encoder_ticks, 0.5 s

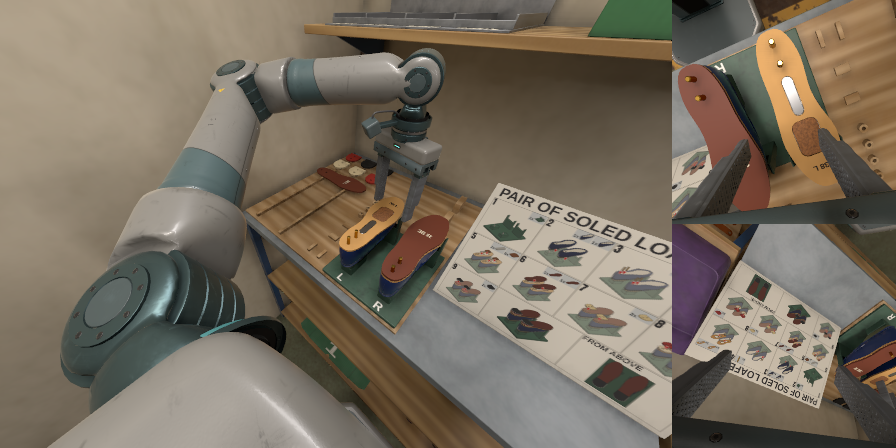R joints 119 59 -61 136 -67 95 -122, 414 -219 387, 48 26 -84, -47 88 0, 128. L joints 107 49 -90 117 106 -96 55, 512 244 203, -1 0 -100, 24 97 0, 84. Torso joints 661. Base. Camera 115 56 540, 53 49 -69, 68 -73 0
3402,2715,1353,3598,1287,3125,654,128,3269,2611,1024,3383,3258,952,2673,84,661,0,0,2048

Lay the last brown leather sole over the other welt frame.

3401,2716,1353,3600,1286,3125,655,128,3229,2698,1026,3274,3193,922,2253,84,662,0,0,2048
